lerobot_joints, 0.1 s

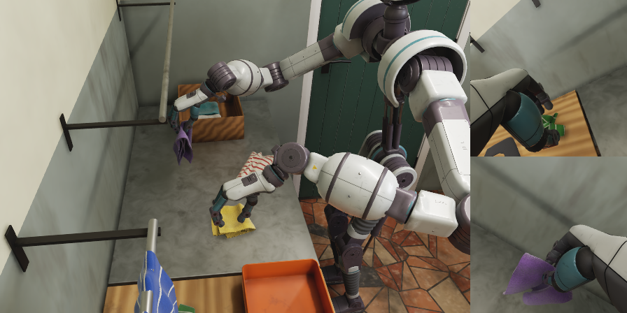R joints 53 28 -46 107 18 -86 49, 738 -69 1061, 16 0 -99, 99 0 16, 7, tips 23 56 152, 30 82 154, 6 84 153. L joints 15 73 -11 124 34 -62 55, 604 445 1088, 24 5 -97, -95 -17 -25, 42, tips 21 -27 153, 30 -89 155, 6 -90 154. Torso joints 565. Base. Camera 663 1251 1913, -7 -79 -60, -100 10 -1
{"right_j1.pos": 53.2, "right_j2.pos": 27.8, "right_j3.pos": -46.2, "right_j4.pos": 107.2, "right_j5.pos": 18.2, "right_j6.pos": -85.9, "right_j7.pos": 48.6, "right_grip.pos": 6, "right_thumb_x.pos": 22.9, "right_thumb_y.pos": 55.7, "right_thumb_z.pos": 151.6, "right_index_x.pos": 30.4, "right_index_y.pos": 81.9, "right_index_z.pos": 154.3, "right_middle_x.pos": 6.0, "right_middle_y.pos": 83.6, "right_middle_z.pos": 153.1, "left_j1.pos": 15.0, "left_j2.pos": 73.0, "left_j3.pos": -11.5, "left_j4.pos": 124.3, "left_j5.pos": 34.0, "left_j6.pos": -62.4, "left_j7.pos": 54.5, "left_grip.pos": 36, "left_thumb_x.pos": 21.5, "left_thumb_y.pos": -26.5, "left_thumb_z.pos": 152.9, "left_index_x.pos": 30.0, "left_index_y.pos": -89.0, "left_index_z.pos": 154.7, "left_middle_x.pos": 6.0, "left_middle_y.pos": -89.6, "left_middle_z.pos": 154.3, "t1.pos": 564.9, "forward.pos": 0.0, "left.pos": 0.0, "turn_left.pos": 0.0}

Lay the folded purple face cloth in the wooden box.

{"right_j1.pos": 51.8, "right_j2.pos": 32.7, "right_j3.pos": -43.8, "right_j4.pos": 110.0, "right_j5.pos": 21.2, "right_j6.pos": -85.1, "right_j7.pos": 47.1, "right_grip.pos": 0, "right_thumb_x.pos": 24.1, "right_thumb_y.pos": 73.6, "right_thumb_z.pos": 143.8, "right_index_x.pos": 29.8, "right_index_y.pos": 67.0, "right_index_z.pos": 149.8, "right_middle_x.pos": 6.1, "right_middle_y.pos": 80.2, "right_middle_z.pos": 152.2, "left_j1.pos": 15.1, "left_j2.pos": 72.9, "left_j3.pos": -11.6, "left_j4.pos": 124.3, "left_j5.pos": 34.0, "left_j6.pos": -62.5, "left_j7.pos": 54.5, "left_grip.pos": 36, "left_thumb_x.pos": 21.4, "left_thumb_y.pos": -26.7, "left_thumb_z.pos": 152.9, "left_index_x.pos": 30.1, "left_index_y.pos": -88.9, "left_index_z.pos": 154.7, "left_middle_x.pos": 6.0, "left_middle_y.pos": -89.0, "left_middle_z.pos": 154.3, "t1.pos": 565.2, "forward.pos": 0.0, "left.pos": 0.0, "turn_left.pos": 0.0}
